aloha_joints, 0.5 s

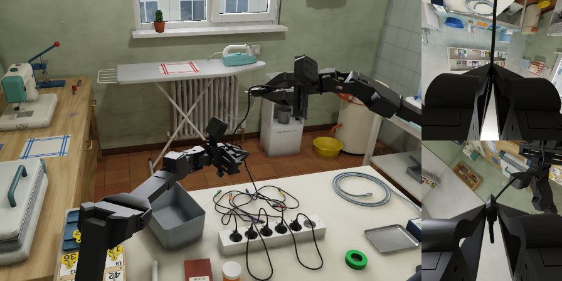R joints 51 5 63 -5 37 -44, 421 -38 481, 64 72 -25, -62 30 -72, 13. L joints 39 29 73 88 37 -93, 488 -33 268, 23 -96 -18, 97 24 -4, 0. Camera -299 346 789, 83 -28 -48, -32 -95 1
[0.682, 0.498, 1.270, 1.533, 0.640, -1.615, 0.00, 0.892, 0.095, 1.095, -0.084, 0.638, -0.766, 0.20]

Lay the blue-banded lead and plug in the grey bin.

[0.616, 0.342, 1.255, 1.295, 0.651, -1.305, 0.00, 0.781, -0.075, 1.493, -0.079, 0.517, 0.081, 0.05]
